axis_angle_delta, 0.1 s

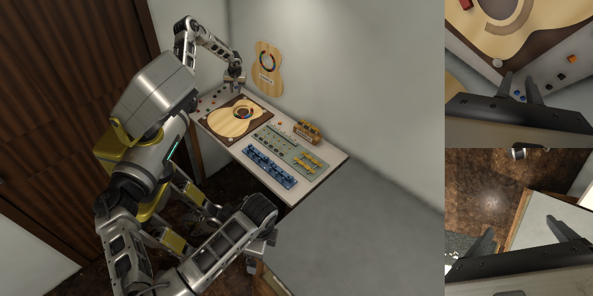R 428 -183 221, 0 0 -100, 0 100 0, 110. L 111 660 48, -5 14 -99, -99 -11 4, 28. Base. Camera 476 -446 950, -26 60 -76, 95 31 -8

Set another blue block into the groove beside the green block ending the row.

right position: 0.0 0.0 0.0
left position: -1.5 5.3 -0.4; rotation: 0.14 0.21 -0.97 17.1
base: 0.0 0.0 0.0
